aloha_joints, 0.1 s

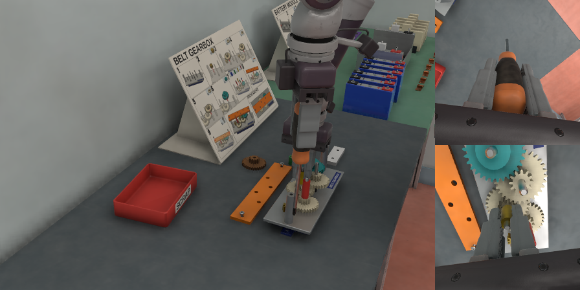R joints -38 48 26 83 0 23 -52, 393 73 942, 1 1 -100, -100 0 -1, 14. L joints 32 -7 34 105 0 48 -1, 322 356 1181, 0 -1 -100, -53 85 0, 30. Torso joints 858. Base. Camera 127 1055 1541, 38 -79 -47, -90 -45 2
[0.567, -0.113, 0.600, 1.827, 0.003, 0.832, -0.012, 0.32, -0.666, 0.831, 0.450, 1.446, 0.000, 0.402, -0.901, 0.15, 0.858, 0.000, 0.000, 0.000]

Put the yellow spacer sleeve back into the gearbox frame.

[0.567, -0.114, 0.600, 1.827, 0.003, 0.832, -0.012, 0.22, -0.668, 0.831, 0.450, 1.446, -0.001, 0.405, -0.899, 0.31, 0.858, 0.000, 0.000, 0.000]
